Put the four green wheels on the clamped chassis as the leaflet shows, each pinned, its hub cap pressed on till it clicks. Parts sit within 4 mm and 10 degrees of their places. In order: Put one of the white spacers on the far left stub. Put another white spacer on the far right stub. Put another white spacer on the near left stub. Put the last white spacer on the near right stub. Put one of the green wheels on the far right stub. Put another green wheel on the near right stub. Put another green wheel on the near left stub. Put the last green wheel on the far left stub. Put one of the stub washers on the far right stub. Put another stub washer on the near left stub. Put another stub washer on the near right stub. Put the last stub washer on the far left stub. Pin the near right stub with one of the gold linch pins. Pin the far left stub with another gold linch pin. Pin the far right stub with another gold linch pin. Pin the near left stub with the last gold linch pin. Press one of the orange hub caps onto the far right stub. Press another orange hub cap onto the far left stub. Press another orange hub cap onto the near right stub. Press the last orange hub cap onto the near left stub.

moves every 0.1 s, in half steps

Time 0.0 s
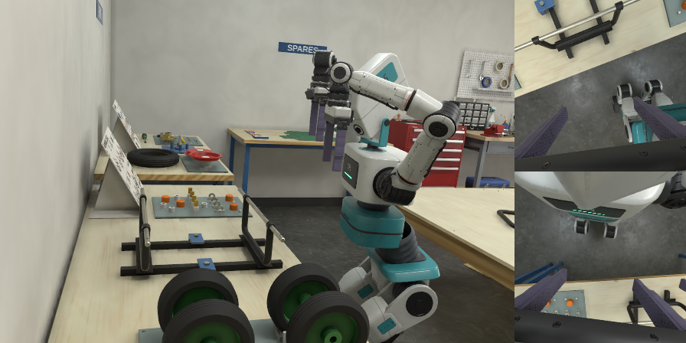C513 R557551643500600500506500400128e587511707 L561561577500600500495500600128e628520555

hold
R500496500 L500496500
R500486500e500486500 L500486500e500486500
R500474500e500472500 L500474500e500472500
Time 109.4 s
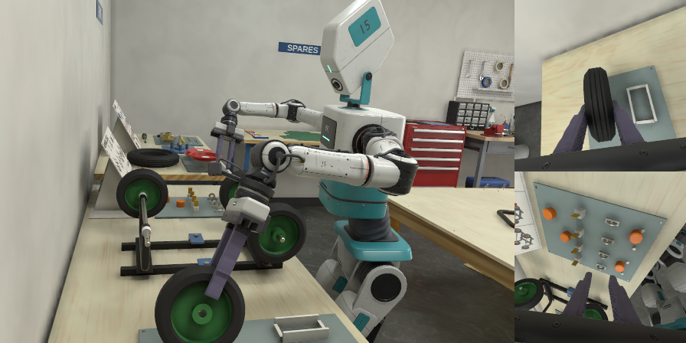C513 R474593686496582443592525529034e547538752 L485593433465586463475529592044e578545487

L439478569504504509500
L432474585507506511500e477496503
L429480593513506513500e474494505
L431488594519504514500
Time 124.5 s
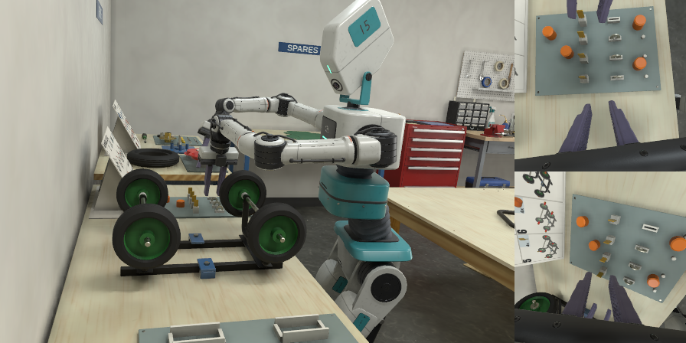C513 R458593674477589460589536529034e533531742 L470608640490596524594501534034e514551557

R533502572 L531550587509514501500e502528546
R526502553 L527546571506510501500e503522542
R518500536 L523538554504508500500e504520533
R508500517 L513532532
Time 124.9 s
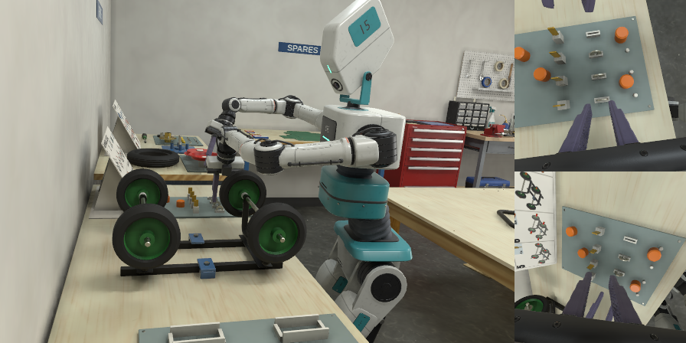C513 R463593684478589460589535529034e542534749 L476618654492595529596500527034e515557566

L506526513503502499500
L502516504
hold
hold
hold
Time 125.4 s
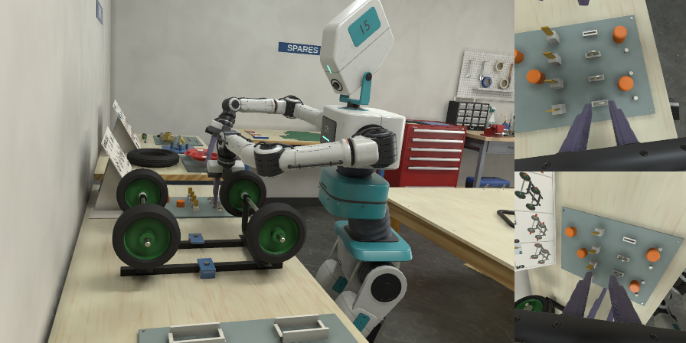C513 R463593685478589460589535529034e543534749 L477621655492595530596499526034e515559567

L499510497
L499520497
L498524499
L498522499
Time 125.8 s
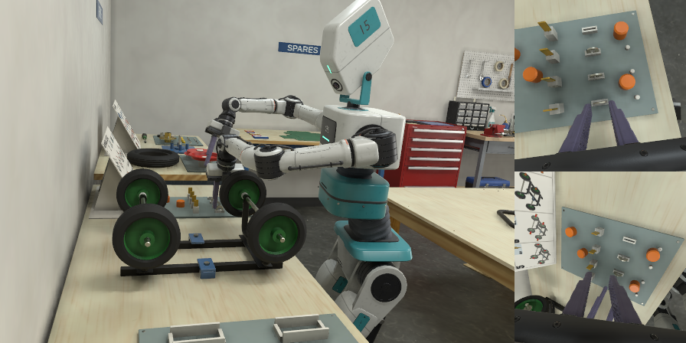C513 R463593685478589460589535529034e543534749 L476624655492595530596499526034e515561567

L500518500
L500514500
hold
hold
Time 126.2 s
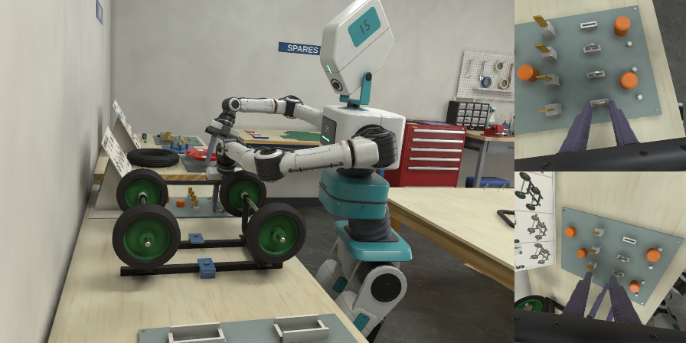C513 R463593684478589460589535530034e543534749 L476627655492595530596499526034e516562567

hold
L500500500500500500466
hold
hold
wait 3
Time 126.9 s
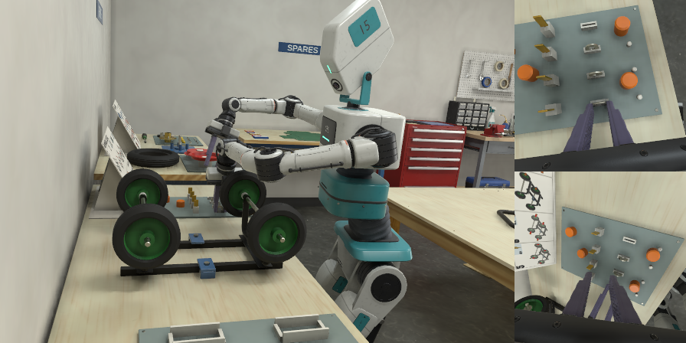C513 R463593684478589460589535530034e543534749 L476627655492595530596499526026e516562567

L500492500
L500478500
L498462499
L498448496
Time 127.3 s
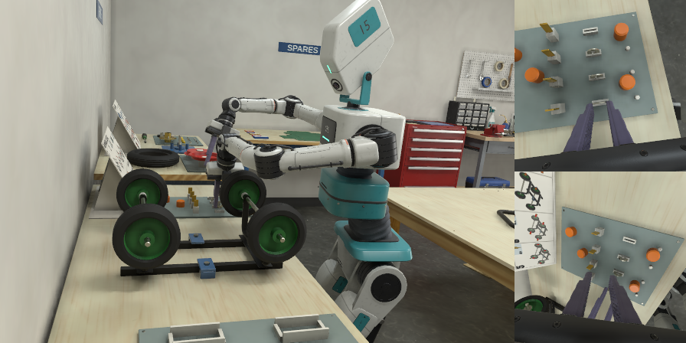C513 R463593684478589460589535530034e543534749 L476621654492595530596500526026e515560567

L495432485
L487418471498500499500e493456481
L481416451e493452470
L479424435499502497500e496456457
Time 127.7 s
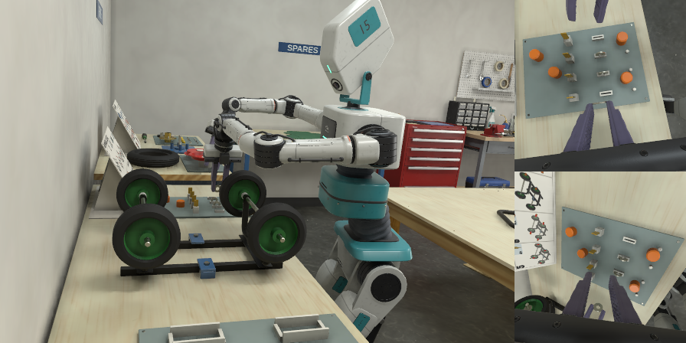C513 R463593685478589460589535529034e543534749 L473604646493595529597500526026e514552562

L476438420498502496500
L478450409
L481460404498502496500
L483466401498502496500
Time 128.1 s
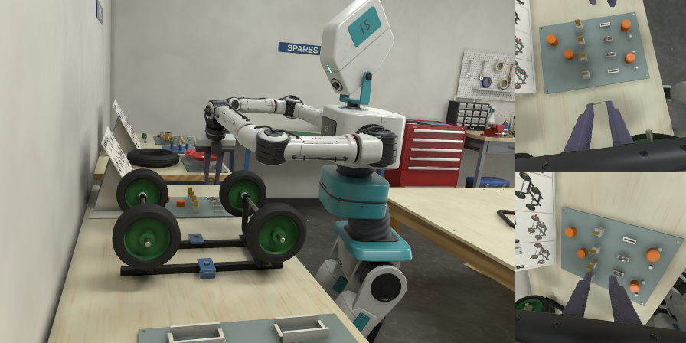C513 R463593684478589460589535529034e543534749 L468593626495596528597497525026e515546550

L487474398498502496500
L489480395498500496500
L492484394499500495500
L495488394499500495500e522492441
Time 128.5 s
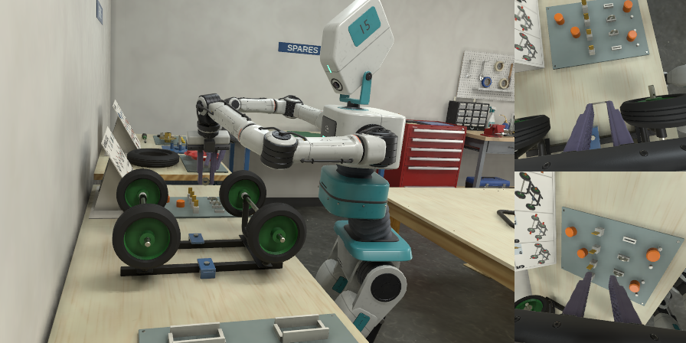C513 R463593684478589460589535529034e543534749 L466589603498596528597495525026e518545536

L499490394499500495500e528494439
L501492395500500496500e528494442
L504494394500500496500
L506496394500500496500
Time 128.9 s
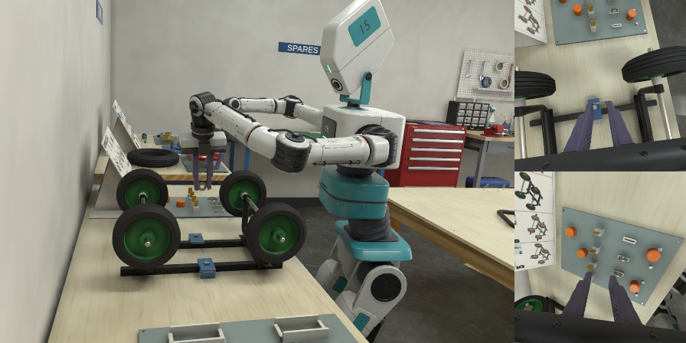C513 R463593684478589460589535529034e543534749 L466587582501596528597492524026e525544522

L511498394501500494500
L515500394501498494500
L519502397502498497500
L520504398502500497500
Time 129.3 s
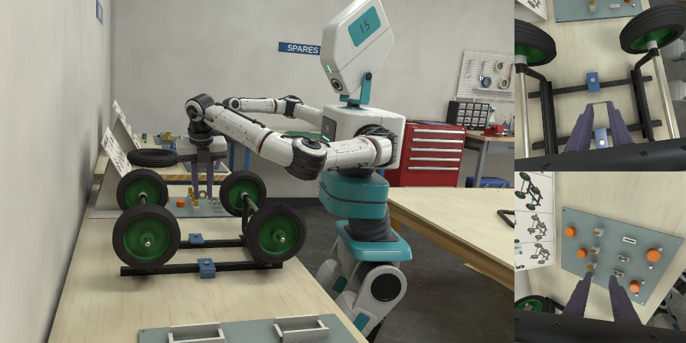C513 R463593684478589460589535529034e543534749 L470587556504595530596488525026e533545511

L523504397502500497500e542498458
L527506397502498497500e544496459
L534506399e545502462
L539508402e546502463
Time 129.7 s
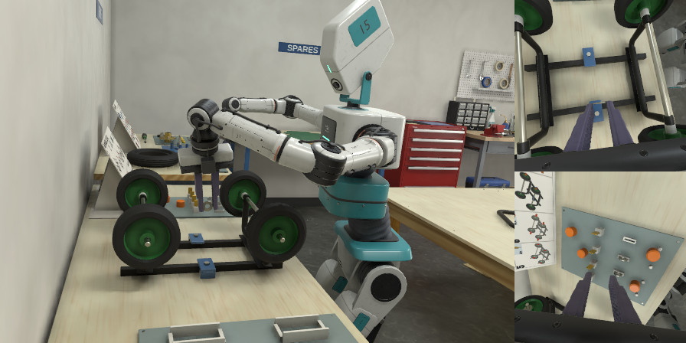C513 R463593684478589460589535529034e543534749 L476588533505595532596486526026e543546502

L544510405499500497500e550498465
L550510406
L557510411501500498500
L563512416501498498500
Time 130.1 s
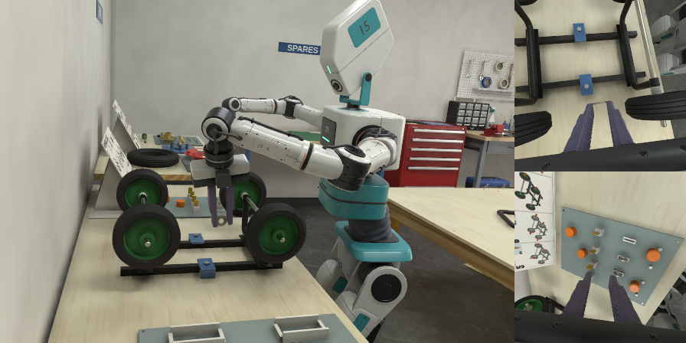C513 R463593684478589460589535529034e543534749 L488591513506594533595484526026e555546494

L570514423
L579516431501500498500
L588516441
L594514454
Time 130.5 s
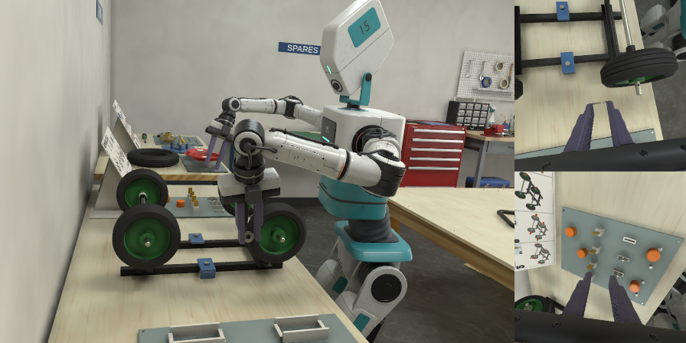C513 R463593684478589460589535529034e543534749 L504594500507594533595484526026e572546488

L595514471501500498500
L592512488
L579510501502500497500
L558508509
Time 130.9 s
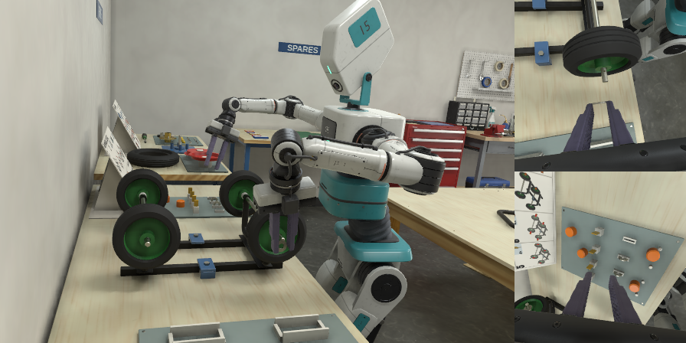C513 R463593684478589460589535529034e543534749 L525597497507594534595483526026e592543485

L532504517
L509500524
L496500521
L495500511
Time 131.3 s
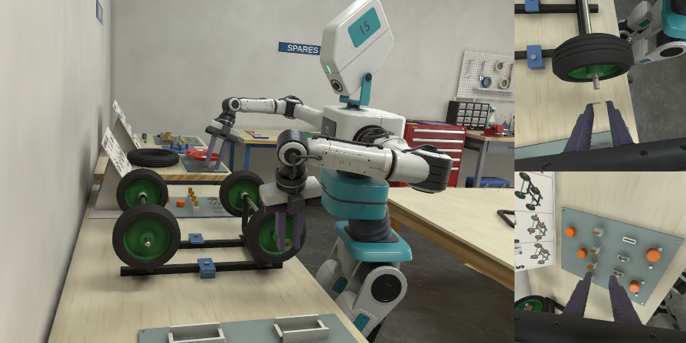C513 R463593685478589460589535529034e543534749 L527597501508594534595482526026e596542486

hold
hold
L496500514
L491500527
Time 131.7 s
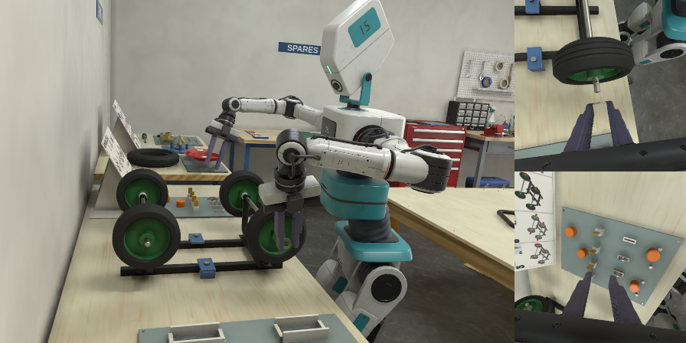C513 R463593684478589460589535530034e543534749 L526597503508594534595482526026e596542486

L490500529
L492500525
L495500523
L495500520
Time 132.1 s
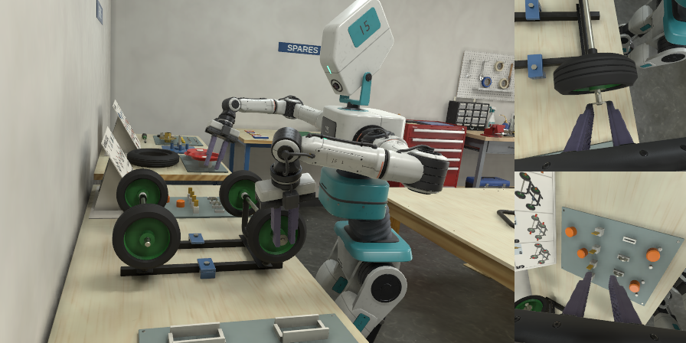C513 R463593684478589460589535530034e543534749 L525597508508594534595482526026e594542485

L494500522
L494500522
L495500520
L496500518
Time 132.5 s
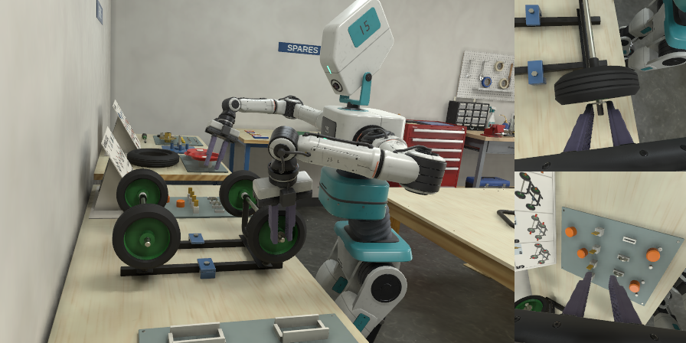C513 R463593684478589460589535530034e543534749 L523597513508594534595482526026e593543485

L497500512
hold
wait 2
L499500502500500500510
L498500503500500500508
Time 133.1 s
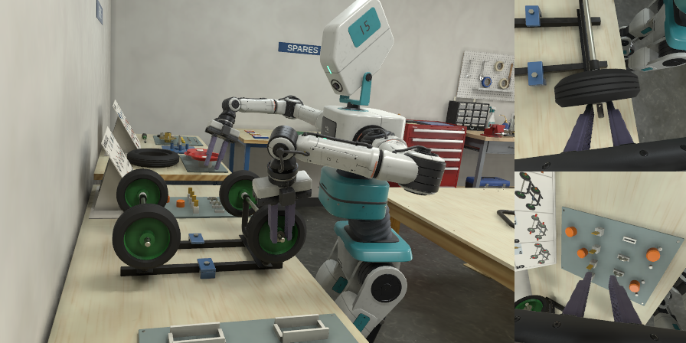C513 R463593684478589460589535530034e543534749 L523597514508594534595482526026e592543485

hold
hold
R501508503501500498500 L499492497
R503522502501500494500 L499476490
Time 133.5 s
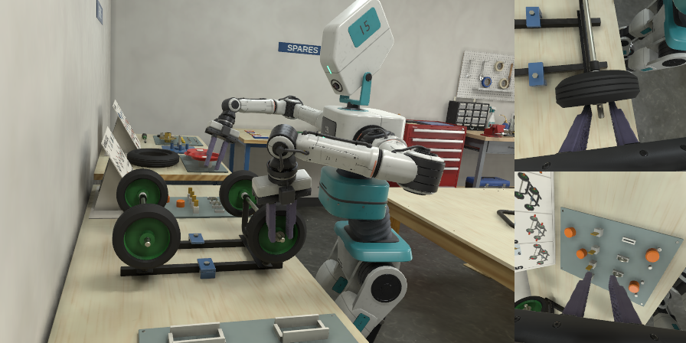C513 R463595685479590461589534530034e542534749 L523596513508594534595482526034e592543485

R508538502506500487500e483498490 L499458483500500507500
R510548506507500481500e474494482 L502440473498502515500
R512554507508502475500 L505428477498504522500
R515558507510506471500 L505426496499504525500
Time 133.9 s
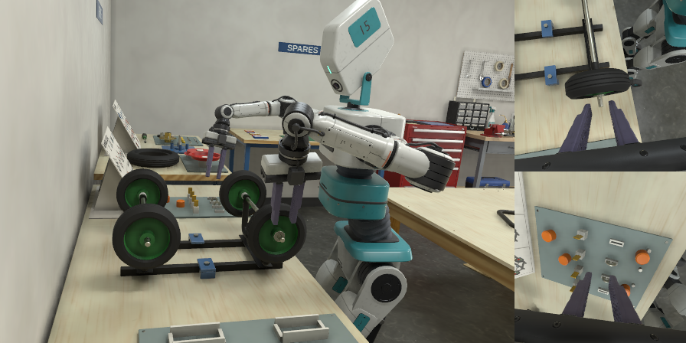C513 R466606686494594466594517530034e537534745 L524582509496594533597495525034e597541486

R513562506509506473500 L503432523498502522500
R509564508507506476500 L501444552498498515500
R506556506505504484500 L500460577500494504500
R503542502502502492500 L503480591500490493500
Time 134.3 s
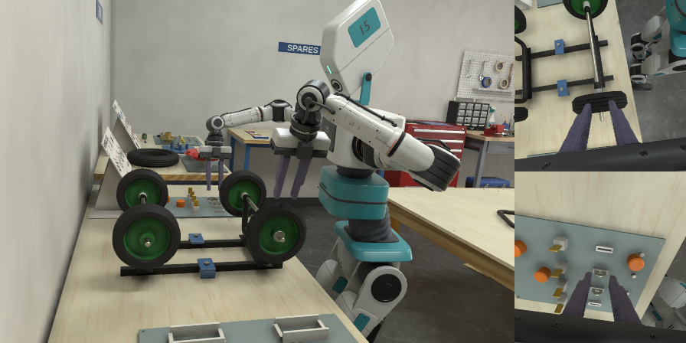C513 R468618687508595470596501527034e529538739 L524571522488594531596504527034e599540486

R502524501 L507498593501488487500
R500510500 L506510586500490488500
R500502500 L508516568501494491500
L507516546
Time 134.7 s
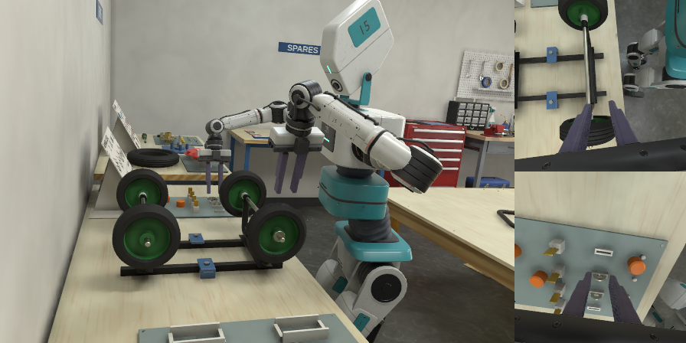C513 R468621687508595470596500527034e528539738 L525573538493595529594497533034e590542485

L505512526
L503504511501500498500
hold
hold
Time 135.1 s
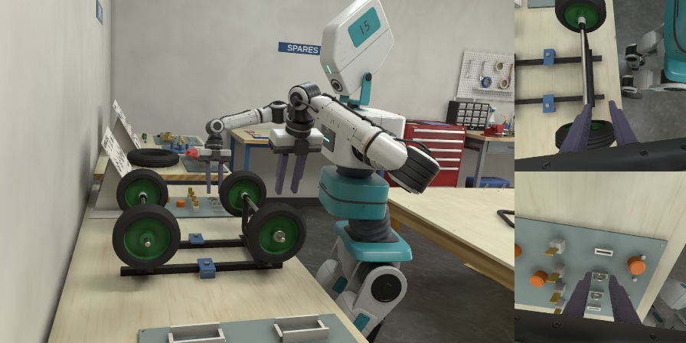C513 R468620687508595470596500527034e528539739 L526574541494595530594496534034e588542485

hold
R500510500
R499522497
R499526497
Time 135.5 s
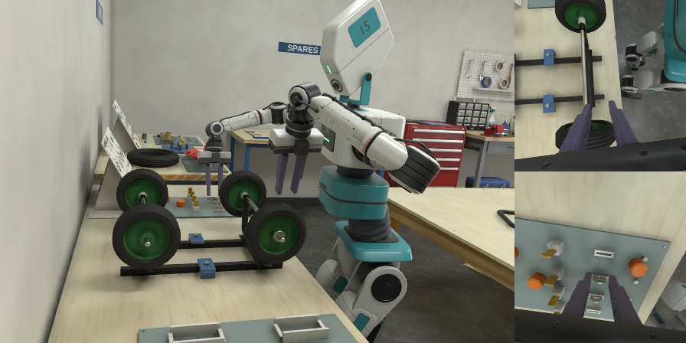C513 R467623687508595470596500527034e528540738 L526574541494595530594496534034e588542485

R499524497e494500494
R500520500e494498494
R498512499e497504498 Le504498500
L500500500
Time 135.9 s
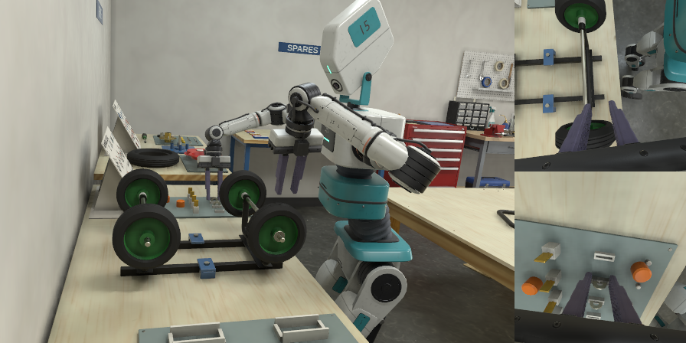C513 R467627686508595470596500527034e527541737 L526574541494595530594496534034e588542485

hold
hold
hold
R500500500500500500466
hold
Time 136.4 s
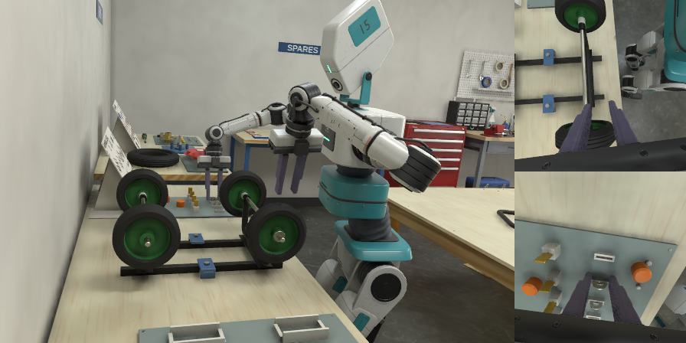C513 R467627687508595470596500527034e527541737 L526574541494595530594496534034e589541485

hold
hold
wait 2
R500492500
R500480500
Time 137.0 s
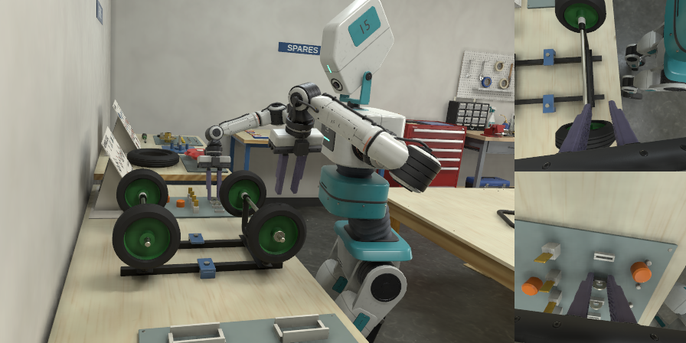C513 R467627687508595470596500527026e527541737 L526574541494595530594496534034e589541485

R506470487
R515466467
R525462443
R532456424
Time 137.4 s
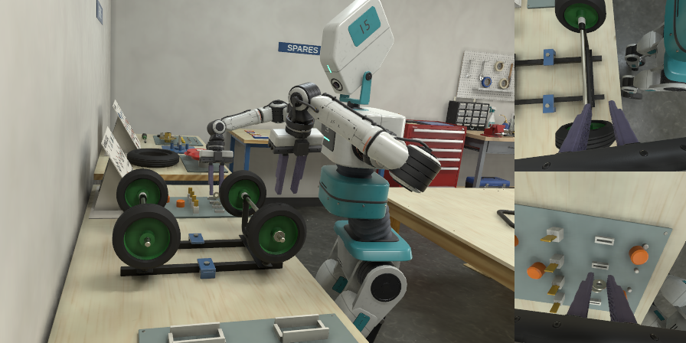C513 R470619680507595470596501527026e528538738 L526574541494595530594496534034e589541485

R539454413e489468484
R540454412
R541456410
R539456409
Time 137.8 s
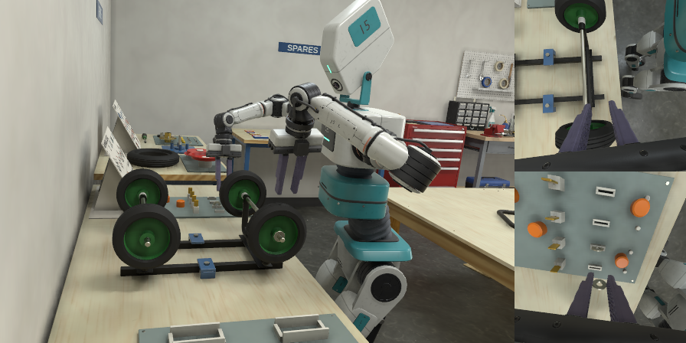C513 R479609660507595471596501527026e525532734 L526574541494595530594495534034e589541485

R537456408e476470462
R540456407e475468457
R537460412e476472455
R532466421e477476453
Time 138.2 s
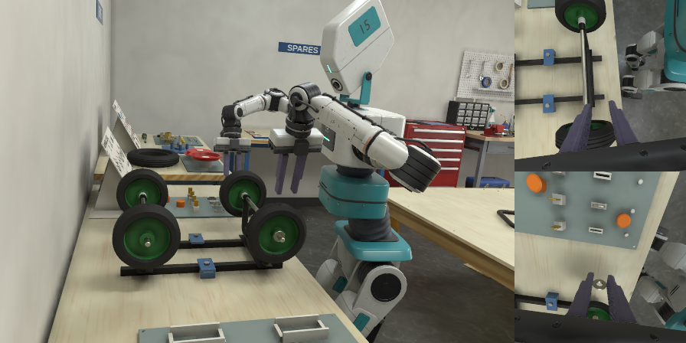C513 R487601642508595471596501527026e520525724 L526574541494595530594496534034e589541485

R524476437e482484461
R516488454e487490468
R509496470
R503500488
